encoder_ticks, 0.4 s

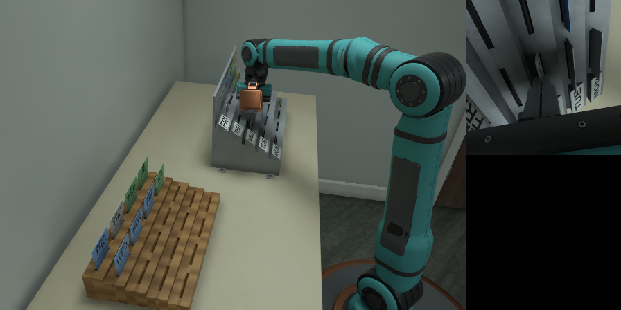R joints 47 4 102 5 79 -135, 491 -436 138, 0 13 -99, -100 6 0, 0. Base. Camera 473 739 812, 5 -82 -58, -99 -9 4
2586,2097,3204,2109,2950,510,0,0,0,2048

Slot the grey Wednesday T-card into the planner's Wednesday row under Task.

2586,2097,3205,2109,2951,510,8,0,0,2048
